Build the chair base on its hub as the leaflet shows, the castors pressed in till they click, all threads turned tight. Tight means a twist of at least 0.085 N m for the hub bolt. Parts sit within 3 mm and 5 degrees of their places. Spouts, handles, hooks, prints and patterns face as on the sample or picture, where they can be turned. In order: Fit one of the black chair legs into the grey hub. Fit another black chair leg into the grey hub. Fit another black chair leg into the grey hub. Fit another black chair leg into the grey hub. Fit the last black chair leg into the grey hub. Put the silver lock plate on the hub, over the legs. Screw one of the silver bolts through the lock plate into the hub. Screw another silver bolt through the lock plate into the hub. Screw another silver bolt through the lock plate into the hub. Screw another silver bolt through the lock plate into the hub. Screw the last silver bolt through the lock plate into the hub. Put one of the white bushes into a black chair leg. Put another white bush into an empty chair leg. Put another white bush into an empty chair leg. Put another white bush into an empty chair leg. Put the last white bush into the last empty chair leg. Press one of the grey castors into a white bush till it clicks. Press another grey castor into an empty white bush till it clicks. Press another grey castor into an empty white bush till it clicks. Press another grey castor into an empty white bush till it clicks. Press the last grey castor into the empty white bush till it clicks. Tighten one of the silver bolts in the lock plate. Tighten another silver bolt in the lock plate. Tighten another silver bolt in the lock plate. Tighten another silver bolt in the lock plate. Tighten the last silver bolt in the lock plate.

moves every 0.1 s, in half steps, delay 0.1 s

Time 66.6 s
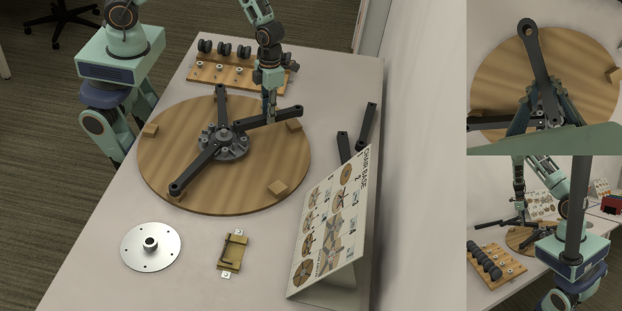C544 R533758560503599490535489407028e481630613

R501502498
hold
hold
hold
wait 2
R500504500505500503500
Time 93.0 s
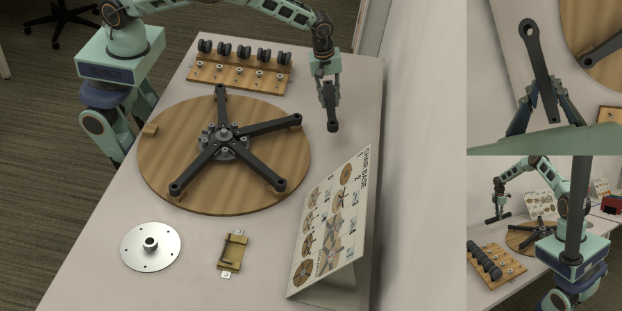C544 R581751572524597496404524513029e484648574

R399498470503552507500
R411500473503546507500
R438498482503532507500
R463498491502518504500
R484500495501508503500
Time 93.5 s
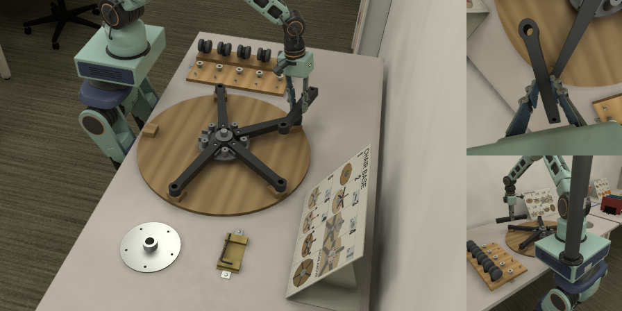C544 R556750564516598490418518554029e472633576

hold
hold
hold
hold
B496501500
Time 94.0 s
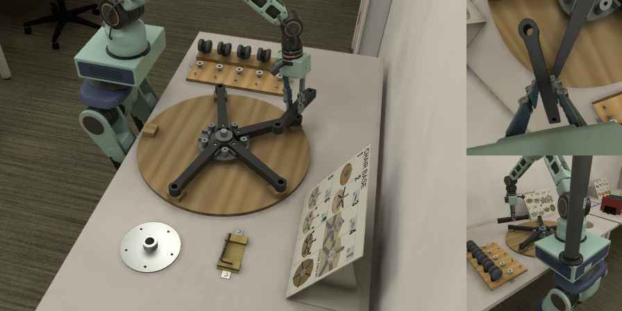C544 R554750564514599490419517557029e472632577

B484503500
B469505500
B456507501
B450508501
B450508500
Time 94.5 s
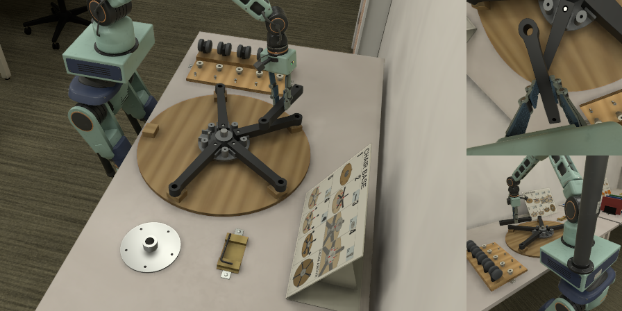C544 R541750570514599490419517556029e461632582

B459507500
B472505500
B489502500
hold
hold
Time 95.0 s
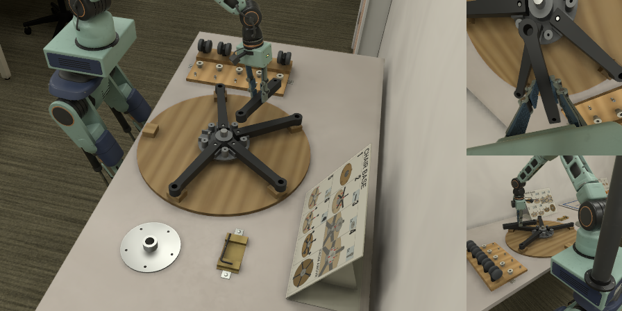C544 R526750577514598490419518556028e443632590

R489488498500504500500 B499500500
R475476494500512500500
R450472485502526501500
R425480477502540504500
R406486470504548505500
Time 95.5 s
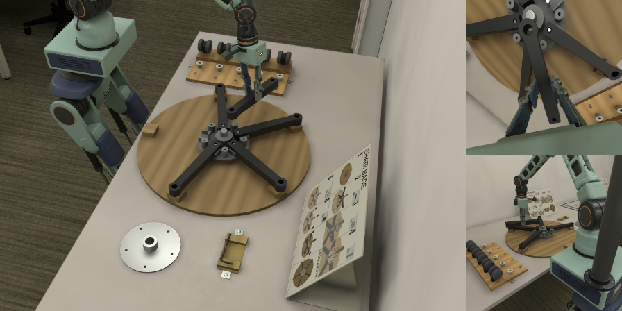C544 R519746575512599489428516567028e440628591

R395490468506554506500
R394496467507556504500
R392498468505556503500
R392498468505556503500
R392502468507558504500
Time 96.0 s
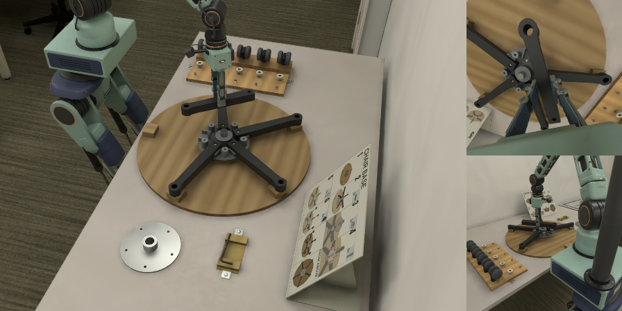C544 R490744566504599490471511595028e426617594

R394510467507558504500
R399518470506554501500
R413534474504544500500
R433546479504534500500
R461546487503522502500
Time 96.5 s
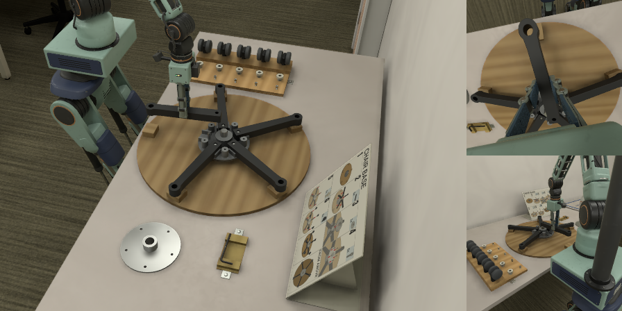C544 R463751558499600495519505598028e417613594

R484534495
R496518500499502502500
hold
R499500502
hold
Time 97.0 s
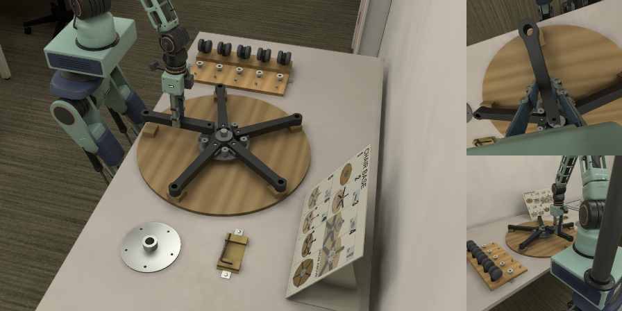C544 R460757556498600496526504596028e419616590

hold
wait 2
R498508499499500497500
R497516498499498494500
R496520500
R500520500
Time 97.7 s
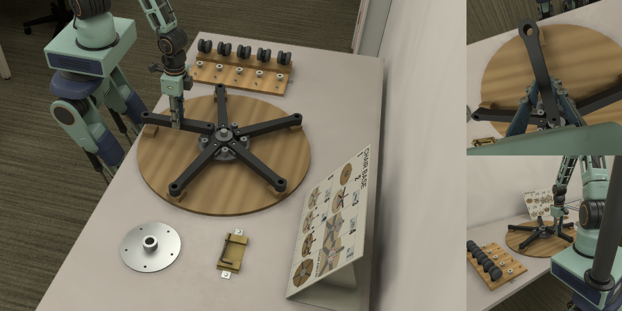C544 R459759556500600496526504597028e420617589

R500520500
R500520500
R500518500
R500516500
hold
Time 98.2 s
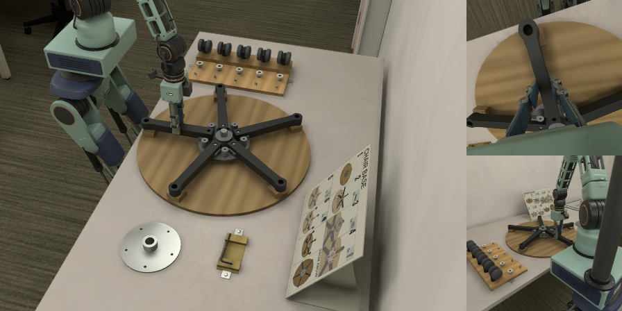C544 R459765556501600496525504597028e423620586

hold
R500500500
hold
R500502500500500500518
hold
hold
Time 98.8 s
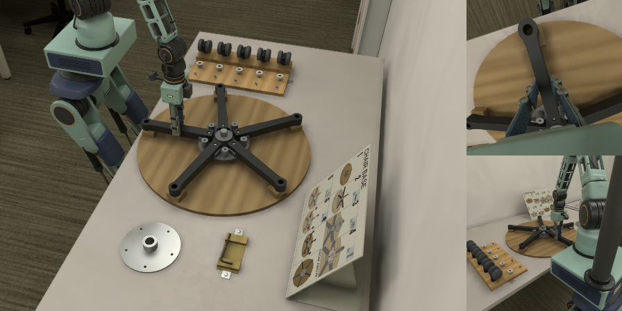C544 R459766556500600496525504597033e424620585

hold
R500496500
R500484500
R501468498500500500516
R500454493501502498500
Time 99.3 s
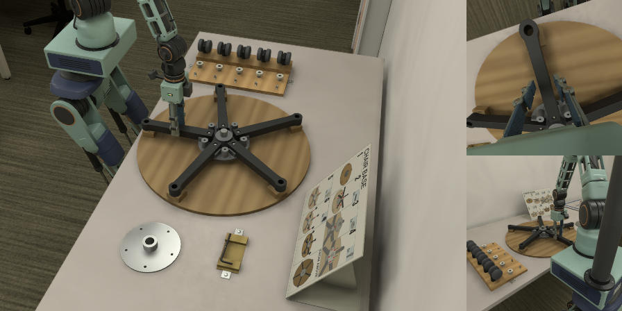C544 R459764556500600496525504597047e423620586

R497446482501504498500
R491450450499510497500
R491460416499516497500
R487476395500520496500
R485488387500520496500
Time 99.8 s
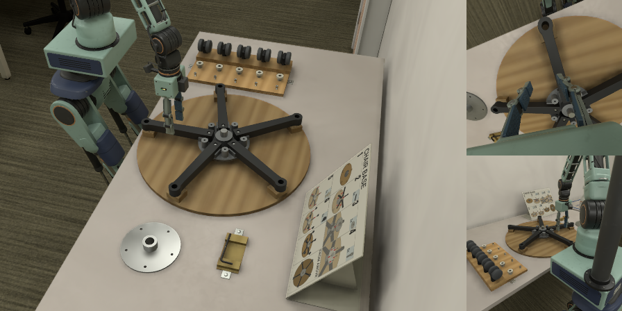C544 R458751543502600496534503594063e415615588

R484496386499522494500
R485498384498522496500e487532445
R487500386496522495500e490536444
R485500384496522495500
R485502387496520495500
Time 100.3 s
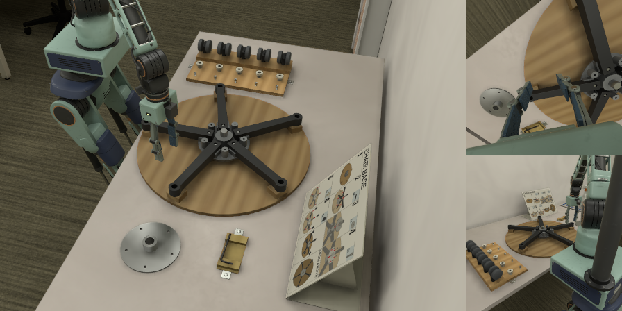C544 R454750511506600494553502585063e412624573

R485502384496522495500
R487500386497522493500
R485500387496520495500
R484502386496522495500
R487506386496522495500
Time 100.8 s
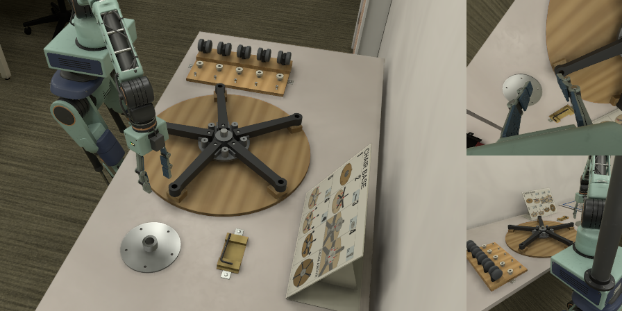C544 R450751480509599491569501573063e411638558

R488518387493520496500
R487532393493520496500
R490550414495516497500
R494562435495512497500
R499556464
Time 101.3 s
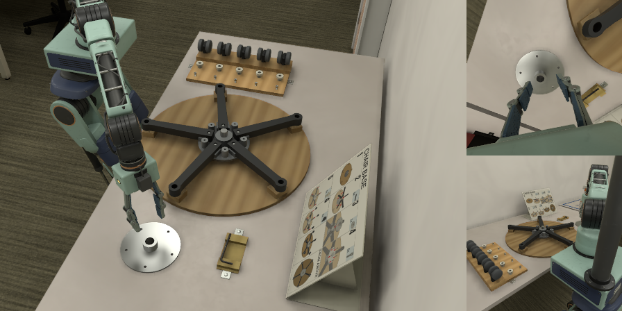C544 R446759453510599487580499559063e412666544

R500540486
R500520496497502501500
hold
hold
hold
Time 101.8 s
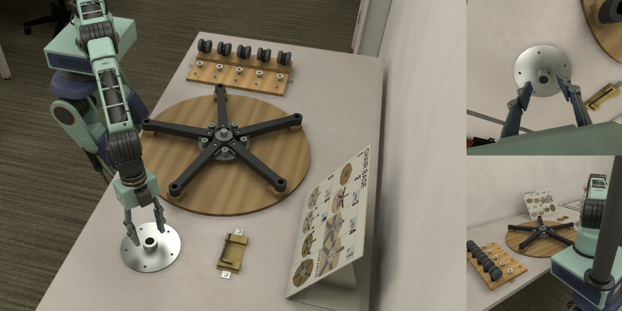C544 R446767450510598486582500557063e412677541

hold
hold
hold
R501518498500500500487
R500534496
R500540496
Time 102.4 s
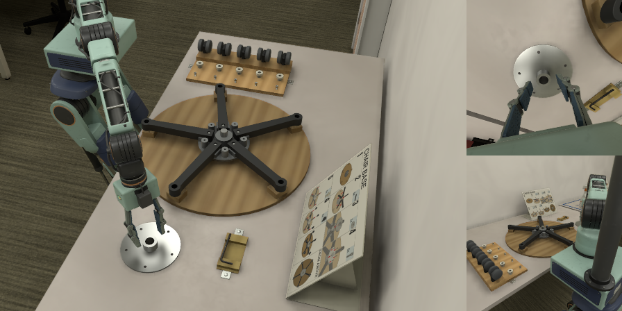C544 R446769450510598486582500557057e413678541

R499532497
R500518500
hold
hold
R500500500501498498475
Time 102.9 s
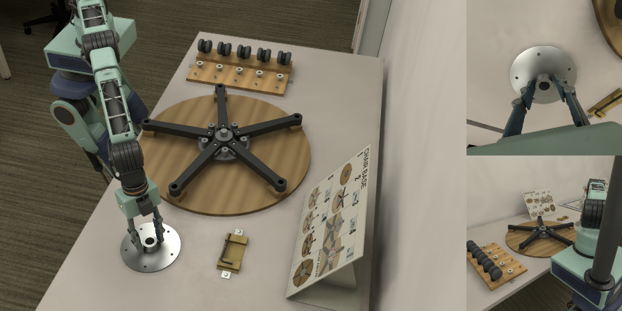C544 R446775449510598485582500557050e413684540

hold
R500500500500500500500
hold
hold
hold
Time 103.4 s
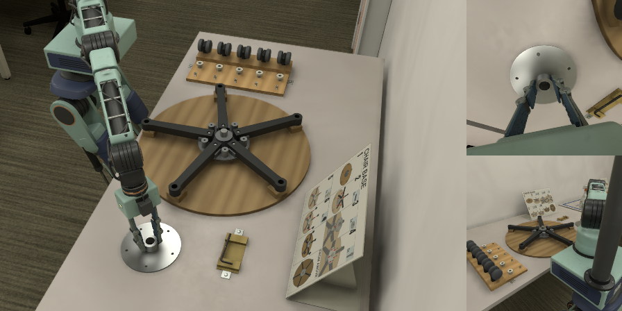C544 R446775449510598486582500558037e413684540

hold
hold
hold
hold
R500486500
R500468500
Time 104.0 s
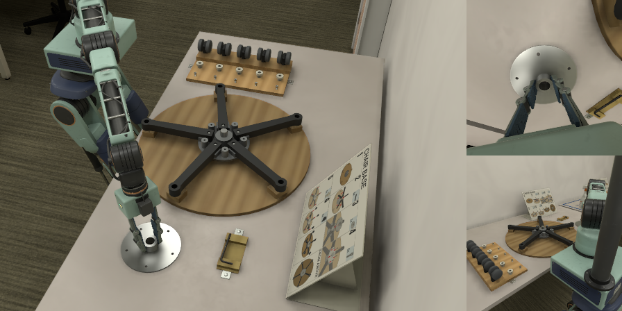C544 R446775449510598486582500558036e413684540

R502442501
R504422509
R513406525
R524402545500498500500
R536418567500496500500
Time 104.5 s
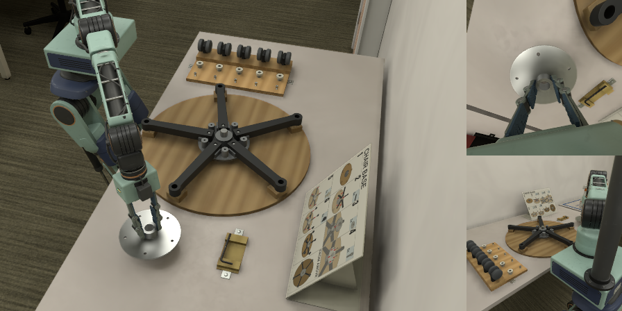C544 R447759452510598486582500558036e413669543

R545440587500494500500
R549466599
R551480603502496501500
R553492604503494499500
R553496604503494499500
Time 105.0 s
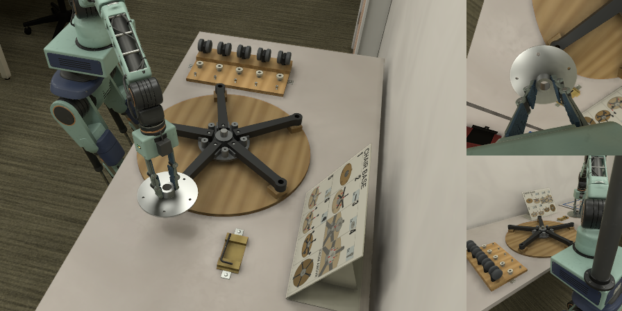C544 R459746475511598485579501561036e417641558

R554496607503494499500
R553496604502494501500
R552496601502494501500
R553498604
R553496604501496498500e514472546
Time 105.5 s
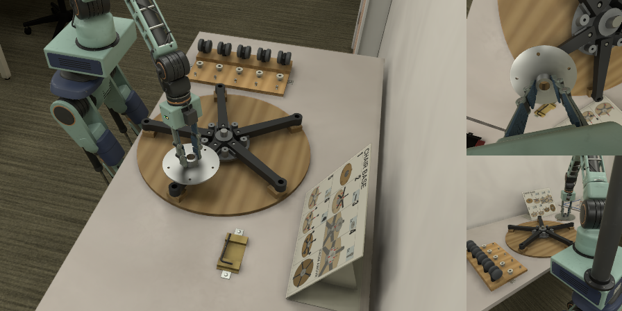C544 R474746504512598486576500565036e422629573

R555496605500494500500
R553498604502494501500
R553502604503494499500
R548506596501494498500
R543512586
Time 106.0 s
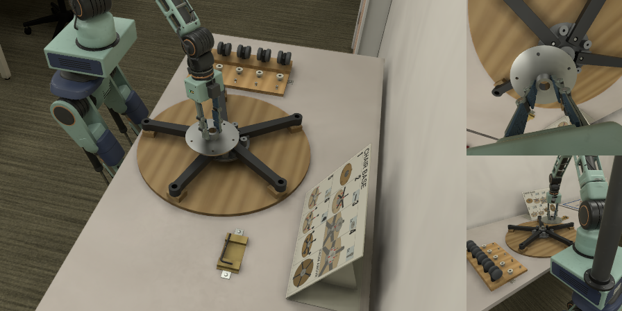C544 R489746532512598487573500569036e428622586

R532518562502498501500
R519520538502498501500
R508514514
hold
R500498500
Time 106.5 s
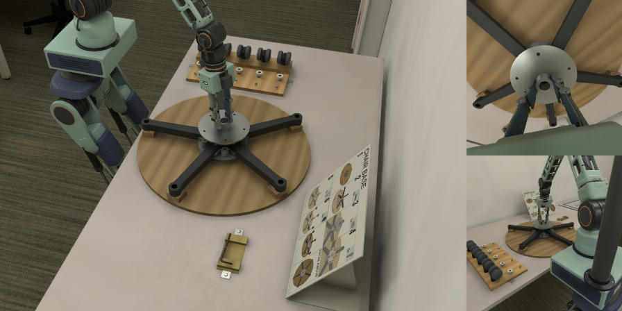C544 R496751547513598488571500570036e433623592

hold
hold
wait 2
R499504502500502500500
R499512502498504499500
R500516500
